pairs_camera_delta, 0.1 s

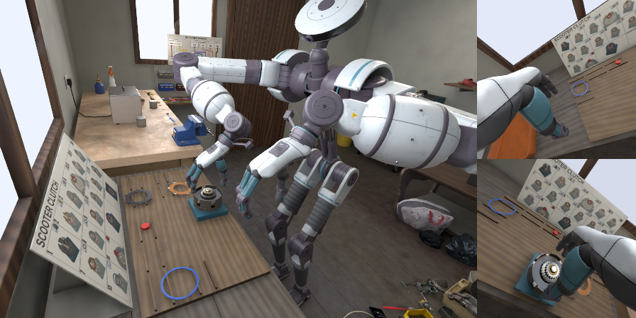R -114 100 971, -8 90 43, -89 13 -43, 96, tips 21 -3 153, 30 118 154, 5 109 154. L 60 105 628, -8 90 44, 84 -18 51, 86, tips 21 -5 153, 30 -111 154, 5 -111 154. Base. Camera 647, 8 -90 -44

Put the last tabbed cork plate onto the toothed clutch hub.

R: position x=-30 y=-24 z=+23 rotation rx=+0.7 ry=-3.7 rz=-1.9 grip=-6 thumb thumb_x=+0 thumb_y=+6 thumb_z=+1 index index_x=+0 index_y=-6 index_z=+1 middle middle_x=+0 middle_y=+1 middle_z=+0 | L: position x=+0 y=+0 z=+0 grip=+1 thumb thumb_x=+0 thumb_y=+0 thumb_z=+0 index index_x=+0 index_y=+0 index_z=+0 middle middle_x=+0 middle_y=+0 middle_z=+0 | base forward=+0 left=+0 turn_left=+0.0
